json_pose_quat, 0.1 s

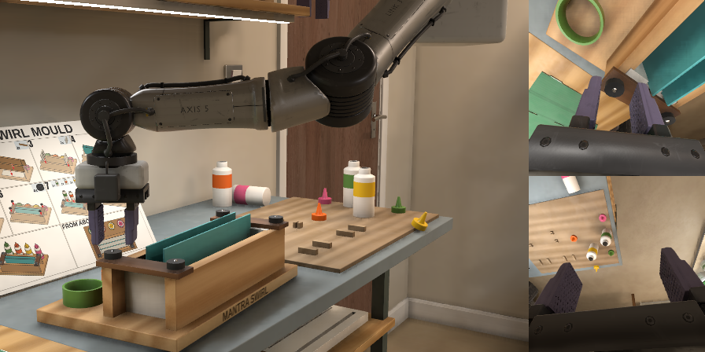R 250 -500 516, 0 0 -100, -49 -87 0, 94. L 560 506 141, 0 0 -100, -100 -5 0, 36. Base. Camera 307 1485 388, 4 -99 -16, -100 -4 0
{"right": {"position": [0.250, -0.500, 0.516], "rotation": [0.001, 0.967, -0.253, 0.000], "gripper": 0.094}, "left": {"position": [0.560, 0.506, 0.141], "rotation": [0.000, -0.723, 0.690, 0.000], "gripper": 0.036}, "base": [0.000, 0.000, 0.000]}

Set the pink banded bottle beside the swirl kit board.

{"left": {"position": [0.557, 0.476, 0.162], "rotation": [0.010, -0.764, 0.645, -0.022]}}
